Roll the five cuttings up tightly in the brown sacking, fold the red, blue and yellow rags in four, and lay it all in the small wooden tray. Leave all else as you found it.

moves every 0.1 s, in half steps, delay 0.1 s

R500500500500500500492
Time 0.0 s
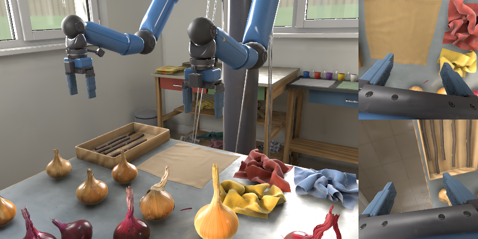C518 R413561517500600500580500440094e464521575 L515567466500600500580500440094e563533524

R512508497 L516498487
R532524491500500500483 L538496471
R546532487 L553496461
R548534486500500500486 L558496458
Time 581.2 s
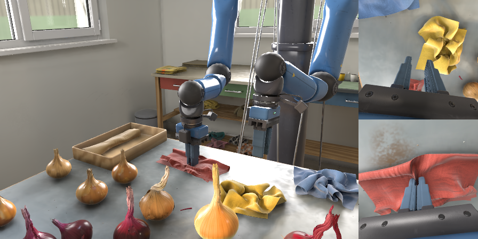C518 R507611476500600500576500434005e536554550 L552589441491599489440486421028e613556498

hold
hold
R500502500500500500497
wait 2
R500502500500500500504
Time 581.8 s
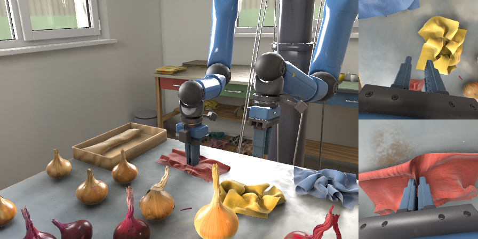C518 R507611476500600500575500434009e536554550 L552589441491599489440486421028e613556498

R500502500500500500497
hold
hold
R501502502499500498504
hold
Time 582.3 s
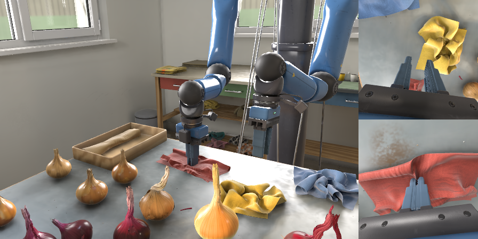C518 R507611476500600500575500434002e536554550 L552589441491599489440486421028e613556498

R500502500500500500504
hold
hold
hold
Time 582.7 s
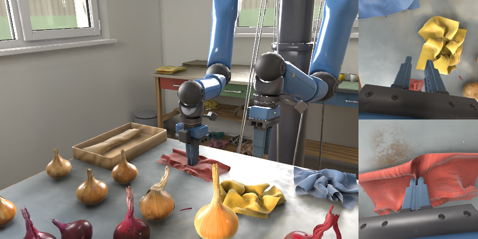C518 R507611476500600500575500434002e536554550 L552589441491599489440486421028e613556498

hold
hold
hold
hold
hold
R501504502500500500510
R501504502500500500513
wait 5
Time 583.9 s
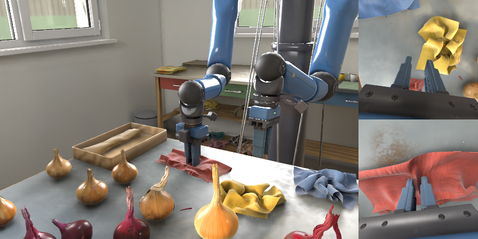C518 R507611476500600500575500434015e536554550 L552589441491599489440486421028e614556498

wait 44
R501504502502500499508
hold
R499504503500500500500
R499504503
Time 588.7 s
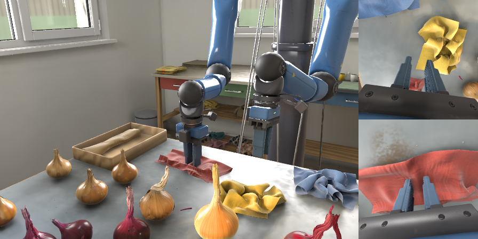C518 R507611476500600500575500434022e536554550 L552589441491599489440486421028e613556498

R499504503500500500509
hold
R501504502500500500509
hold
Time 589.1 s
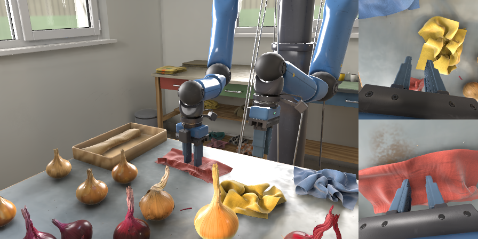C518 R507611476500600500575500434038e536554550 L552589441491599489440486421028e614556498

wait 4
R499502503502500499503
R499500503
R501496502500500500506
R501492502
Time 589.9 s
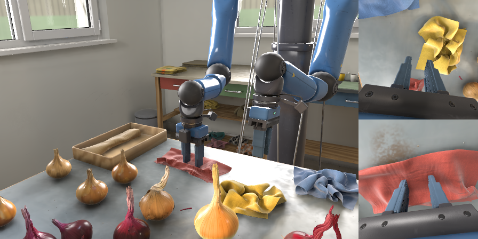C518 R507611476500600500575500434042e536554550 L552589441492599489440486421028e613556498

R501490502500500500505
R502494503
R504498502500500500506
hold
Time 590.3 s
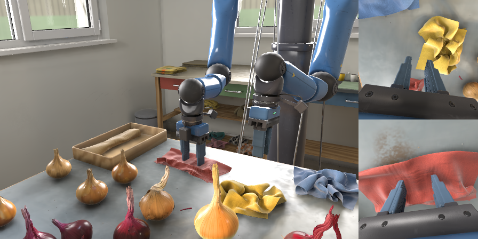C518 R508610477500600500575500434057e537554551 L552589441491599489440486421028e613556498

R501500502500500500505
hold
R501500502
R501502502
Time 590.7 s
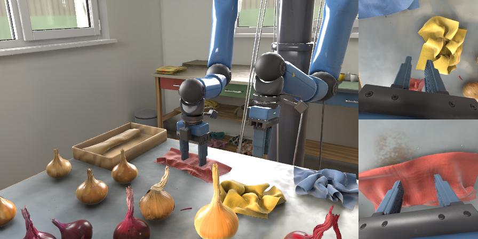C518 R508610477500600500575500434062e537554551 L552589441492599489440486421028e613556498

R500506500
hold
hold
hold
R501502502
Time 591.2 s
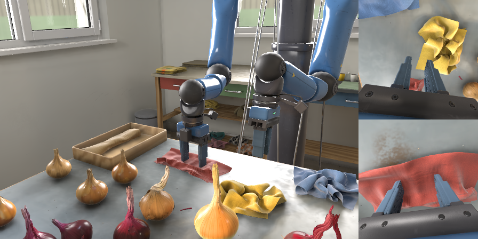C518 R508611477500600500575500434062e537554551 L552589441492599489440486421028e613556498

R501506502
R500508500
R500508500
hold
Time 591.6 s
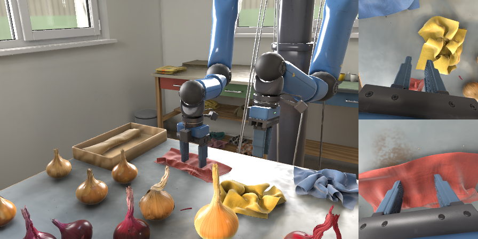C518 R508611477500600500575500434062e537554551 L552589441491599489440486421028e613556498

R500508500500500500497
R500508500500500500497
R500508500500500500497
hold
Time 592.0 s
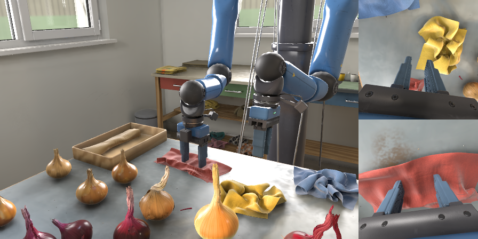C518 R508611477499600500575500434059e537554551 L552589441491599489440486421028e613556498

R501508502500500500497
hold
R501508502502500499497
hold
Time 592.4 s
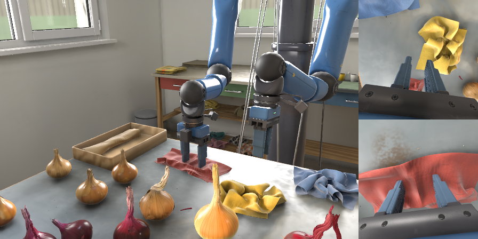C518 R508611477499600500575500434054e537554551 L552589441491599489440486421028e614556498

R501508502499500498497
hold
R498508501500500500497
hold
